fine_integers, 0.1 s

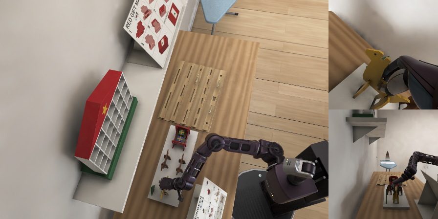R 667 -174 109, 15 -1 -99, 88 -45 14, 2, tips 11 33 104, 18 48 105, 4 46 106, -10 58 103, -23 59 92. Base. Camera 613 135 1794, -4 -43 -90, -96 26 -8
66666,-17384,10919,25970,15953,1777,186,1058,3262,10389,1763,4789,10511,400,4626,10567,-1046,5799,10256,-2328,5925,9153,0,0,0

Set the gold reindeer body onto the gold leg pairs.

66647,-17396,10447,25969,15961,1772,28,1104,4150,10023,1739,4375,10375,412,3989,10274,-1044,5852,10259,-2315,5985,9177,-1,-4,0
